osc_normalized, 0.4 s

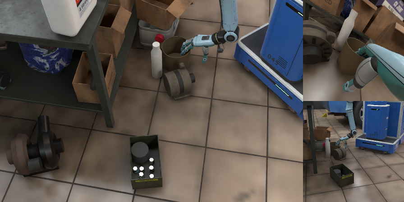R 555 -377 87, 25 -14 -96, 60 -75 26, 107, tips 18 -4 148, 25 120 149, 5 120 149, -15 120 145, -32 80 131. Camera 1464 654 1604, -29 -49 -82, -83 56 -4

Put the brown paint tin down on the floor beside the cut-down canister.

[-0.003, 0.004, 0.321, 0.000, 0.000, 0.000, -0.87, 0.000, 0.000, 0.000, 0.000, 0.000, 0.000, 0.000, 0.000, 0.000, 0.000, 0.000, 0.000, 0.000, 0.000, 0.000]
